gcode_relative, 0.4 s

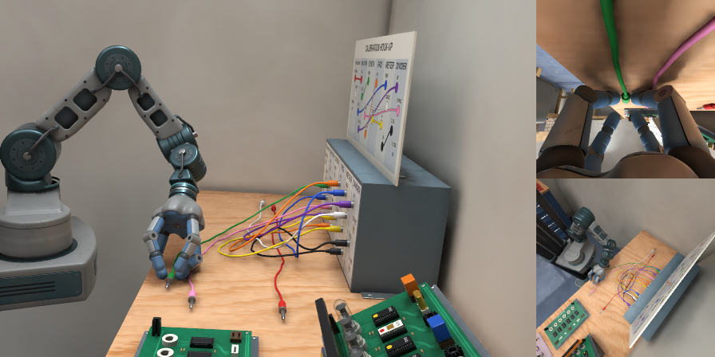R 305 -124 28, -30 -70 -65, 47 -70 53, 32, tips 0 -25 157, 25 0 157, 0 27 158, -27 0 157. Base. Camera 87 -1054 447, 40 89 -23, 92 -39 6

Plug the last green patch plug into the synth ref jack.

G91 G1 X0.0 Y0.0 Z0.0 A0.0 B0.0 C0.0 S21.3
M100 (thumb) 0.0 5.4 0.2
M100 (index) -5.5 0.0 0.0
M100 (middle) 0.0 -7.6 0.3
M100 (ring) 6.5 0.0 -0.5
